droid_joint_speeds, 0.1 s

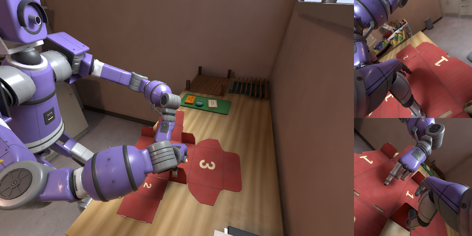R joints 93 28 -63 65 97 -64 -66, 612 -69 868, 14 9 -99, 5 99 9, 25, tips 15 20 105, 16 77 107, 6 43 74, -10 40 66. L joints 86 28 -63 80 90 -70 -54, 522 27 832, 1 -1 -100, 7 100 -1, 74, tips 15 15 121, 15 -104 124, 6 -44 74, -10 -40 66. Torso joints 403. Base. Camera 690 -450 1372, -16 79 -59, 98 19 -2

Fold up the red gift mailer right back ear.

[-0.06, -0.24, -0.04, -0.20, -0.09, 0.12, -0.03, 0.71, 0.000, 0.000, 0.000, 0.000, 0.000, 0.000, 0.000, 0.000, 0.000, 0.000, 0.000, 0.000, 0.00, 0.00, 0.00, -0.01, 0.00, 0.00, -0.01, 0.38, 0.000, 0.000, 0.000, 0.000, 0.000, 0.000, 0.000, 0.000, 0.000, 0.000, 0.000, 0.000, 0.001, 0.000, 0.000, 0.00]
